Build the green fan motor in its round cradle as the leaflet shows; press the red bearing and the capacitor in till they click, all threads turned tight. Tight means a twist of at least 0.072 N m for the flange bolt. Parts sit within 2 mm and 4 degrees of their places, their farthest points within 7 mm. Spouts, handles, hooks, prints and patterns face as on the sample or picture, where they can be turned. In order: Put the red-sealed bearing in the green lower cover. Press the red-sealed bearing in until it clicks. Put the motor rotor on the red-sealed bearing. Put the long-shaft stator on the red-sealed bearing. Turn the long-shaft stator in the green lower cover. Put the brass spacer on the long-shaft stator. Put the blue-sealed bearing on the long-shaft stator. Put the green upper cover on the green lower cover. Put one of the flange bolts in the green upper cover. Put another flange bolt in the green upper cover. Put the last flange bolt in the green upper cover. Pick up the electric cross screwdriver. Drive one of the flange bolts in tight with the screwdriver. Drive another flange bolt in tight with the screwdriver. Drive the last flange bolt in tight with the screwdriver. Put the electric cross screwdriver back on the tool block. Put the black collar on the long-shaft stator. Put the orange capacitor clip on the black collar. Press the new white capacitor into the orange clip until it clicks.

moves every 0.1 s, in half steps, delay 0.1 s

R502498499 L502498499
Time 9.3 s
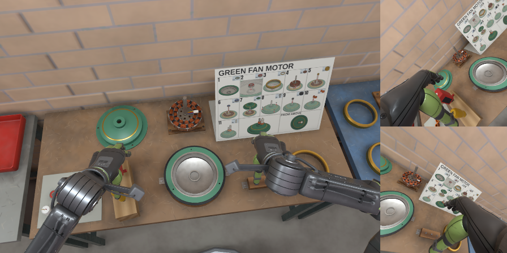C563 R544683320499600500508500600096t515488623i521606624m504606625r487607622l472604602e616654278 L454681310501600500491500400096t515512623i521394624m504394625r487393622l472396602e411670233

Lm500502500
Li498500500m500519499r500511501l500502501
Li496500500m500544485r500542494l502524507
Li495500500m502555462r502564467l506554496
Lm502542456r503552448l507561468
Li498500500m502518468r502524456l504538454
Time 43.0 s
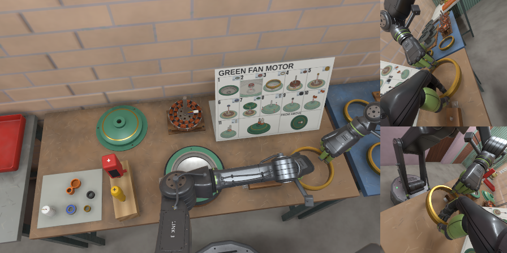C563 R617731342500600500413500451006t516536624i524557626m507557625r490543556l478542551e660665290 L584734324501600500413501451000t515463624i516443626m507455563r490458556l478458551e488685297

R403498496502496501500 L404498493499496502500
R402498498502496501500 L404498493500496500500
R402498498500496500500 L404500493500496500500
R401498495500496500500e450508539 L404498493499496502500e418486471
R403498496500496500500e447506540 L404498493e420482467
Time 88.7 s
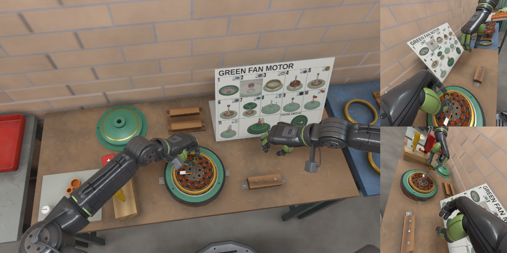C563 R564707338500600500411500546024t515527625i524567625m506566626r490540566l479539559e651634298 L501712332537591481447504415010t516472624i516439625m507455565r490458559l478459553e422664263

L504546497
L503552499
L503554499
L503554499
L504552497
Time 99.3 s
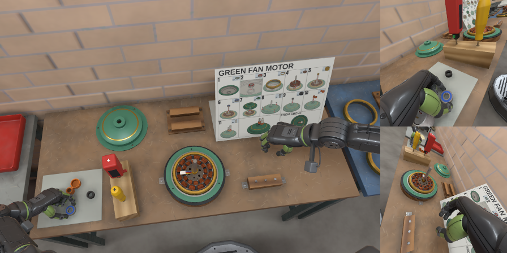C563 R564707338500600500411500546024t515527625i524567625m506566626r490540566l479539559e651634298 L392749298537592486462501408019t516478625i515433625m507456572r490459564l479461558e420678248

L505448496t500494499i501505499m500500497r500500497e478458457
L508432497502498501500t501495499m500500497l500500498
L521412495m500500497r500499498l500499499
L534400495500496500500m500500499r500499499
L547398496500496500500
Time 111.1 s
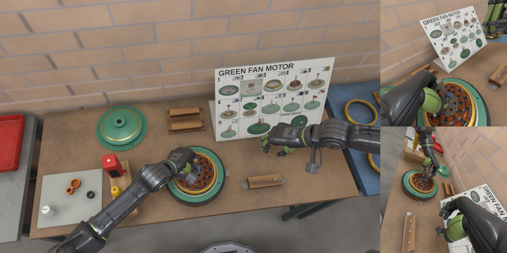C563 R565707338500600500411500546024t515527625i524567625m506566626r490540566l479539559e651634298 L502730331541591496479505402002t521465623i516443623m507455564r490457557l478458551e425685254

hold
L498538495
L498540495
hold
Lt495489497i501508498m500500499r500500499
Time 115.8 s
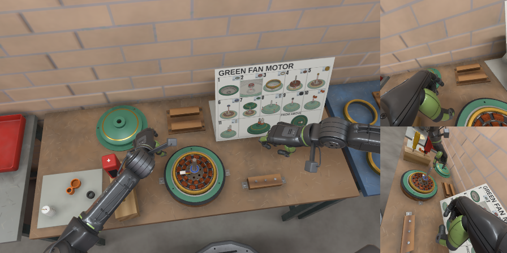C563 R564707338500600500411500546011t517528606i518564608m506543575r490540567l478539560e651633298 L470725351530593519546503411042t515492624i515415626m506456574r490460566l479460559e425684255

L453494534498462504500
Rm500500501r500500501 L455496535498462504500e520502535
L454496537498462504500
L454496537498464504500
L454496537498462504500
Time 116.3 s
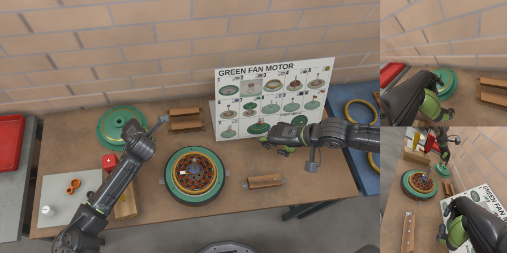C563 R564707338500600500411500546010t517529606i518565608m506543574r490540566l479539560e651634298 L456724361520595526574503433042t515492624i515415626m506456574r490460566l479460559e430685264

L455496535498462504500
L455498535499462502500
L454498537497462501500
L455500538496462503500
L455500538496462503500
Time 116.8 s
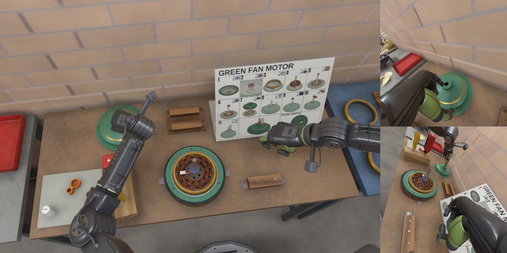C563 R564707338500600500411500546010t517529606i518565608m506543574r490540566l479539560e651634298 L443724372508596528593503463042t515492624i515414626m506456574r490460566l479460559e439685275

L456504536496464503500
L460508533497466501500
L468512526499470502500
L480516517499480502500
L490518506499488502500
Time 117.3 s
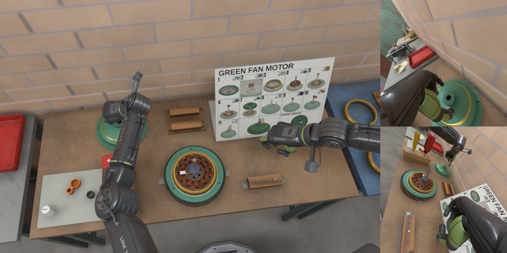C563 R565707338500600500411500546010t517529606i518565608m506543574r490540566l479539560e651634298 L431726381498596526600503495042t515492624i515414626m506456574r490460566l479460559e454679290

L496516500
L499514497502498501500
L500508496
L500502496
hold
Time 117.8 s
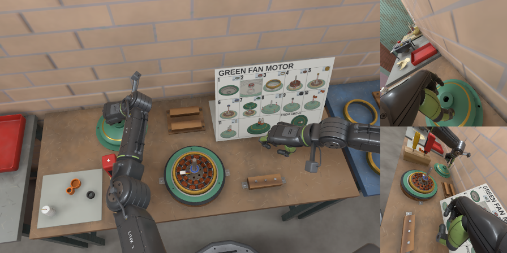C563 R565707338500600500411500546010t517529606i518565608m506543574r490540566l479539560e651634297 L429731383496596526600504500042t515492624i515414626m506456574r490460566l479460559e460679293

hold
hold
hold
R497498496
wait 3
L496512491
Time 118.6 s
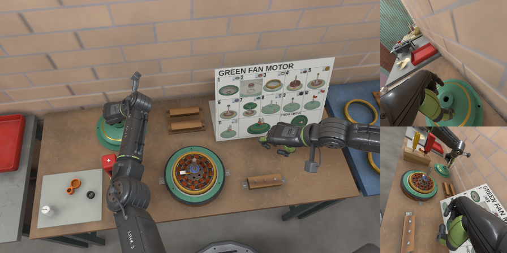C563 R564707338500600500411500546010t517529606i518565608m506543574r490540566l479539560e651634298 L429731383496596526600504500042t515492624i515414626m506456574r490460566l479460559e460679293

L492526485
L490530484
L494524490
L498520495
L502516496
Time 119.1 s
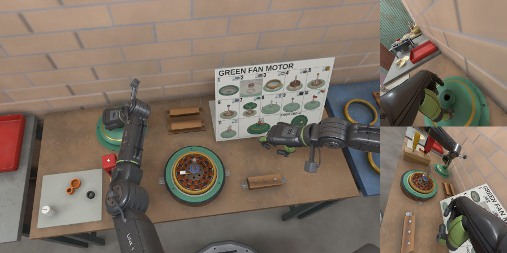C563 R564707338500600500411500546010t517529606i518565608m506543574r490540566l479539560e651634298 L427738380496596526600504501042t515492624i515414626m506456574r490460566l479460559e459682291

L502514496
L500512496
L499506497
hold
hold
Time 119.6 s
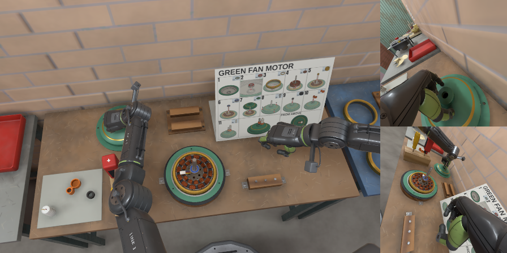C563 R564707338500600500411500546010t517529606i518565608m506543574r490540566l479539560e651634298 L427741380496596526600504501042t515492624i515414626m506456574r490460566l479460559e460683291

L502496496
Lt500495500i500503500
hold
Lt500495500i500503500
Lt500496500i500504500
Lt500496500i500504500
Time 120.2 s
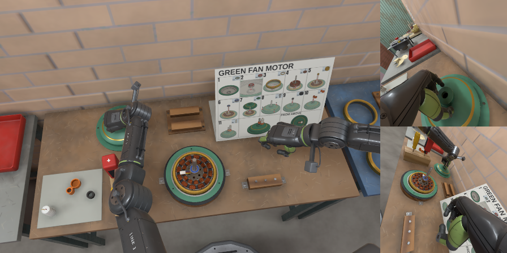C563 R564707338500600500411500546010t517529606i518565608m506543574r490540566l479539560e651634298 L428741380496596526600504500036t515488624i515417626m506456574r490460566l479460559e460683291

Li500504500
Lt500497500i500505500
Lt500497500i500505500
Lt500496500i500503500
Lt500498500i500505499
Lt500489498i501514497m500500498r500500498l500500499
Lt501480496i502522495m500500497r500500497l500500497
Lt502477495i503524494m500500497
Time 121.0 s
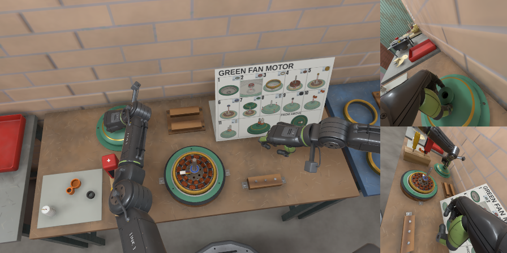C563 R564707338500600500411500546010t517529606i518565608m506543574r490540566l479539560e651634298 L427741380496596526600504500027t515482624i515424625m506456573r490460565l479460558e460683291

Lt502477495i503524494m500500497r500500497
Lm500500497r500500497l501499498
Lm500500497l501499498
Lt502477495m500500497r500500497l501499498
Lm500500497l500500498
Lm500500497r500499497l500500498
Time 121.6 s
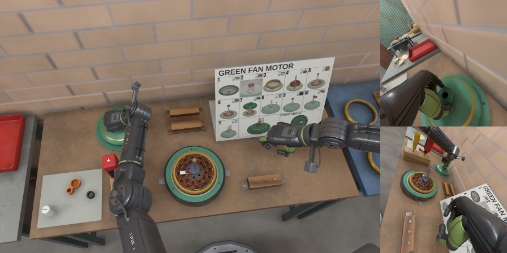C563 R564707338500600500411500546010t517529606i518565608m506543574r490540566l479539560e651633298 L428741380496596526600504500026t515482624i515425625m506456568r490460560l479459554e460683291

hold
Lm500499497r500499498l500499498
hold
hold
Lr500499499
hold
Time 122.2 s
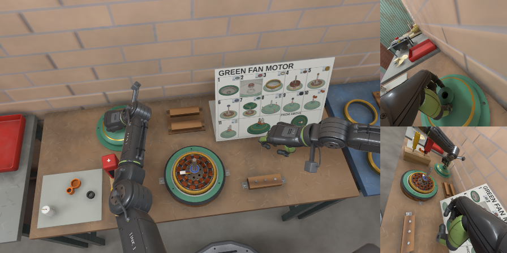C563 R564707338500600500411500546010t517529606i518565608m506543574r490540566l479539560e651634298 L428741380496596526600504500027t515482624i515425625m506455563r490458556l478458551e460683291

hold
L500496496
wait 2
L500482496
L500466496500502500500
L501448498500510500500e469486490
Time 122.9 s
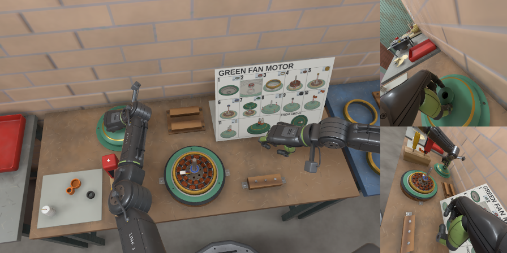C563 R564707338500600500411500546010t517529606i518565608m506543574r490540566l479539560e651634298 L428741380496597526600504500027t515482624i515425625m506455563r490458556l478458551e460683291

L505430496500518500500
L513412493500526500500
L524404492500534500500
L538402493502536501500
L549406489503538499500
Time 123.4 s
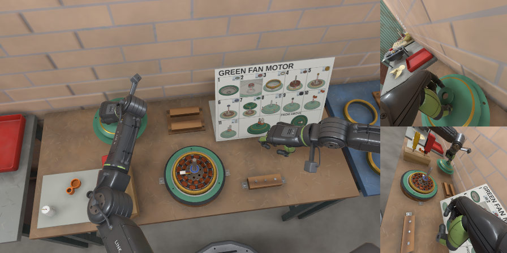C563 R564707338500600500411500546010t517529606i518565608m506543574r490540566l479539560e651634297 L431723379501597526598504481027t515482624i515425625m506455563r490458556l478458551e447680285

L559414486501538498500e470478484
L567422481500538500500e476478490
L574430475500538500500e481482490
L577436470500536500500
L578442467500536500500
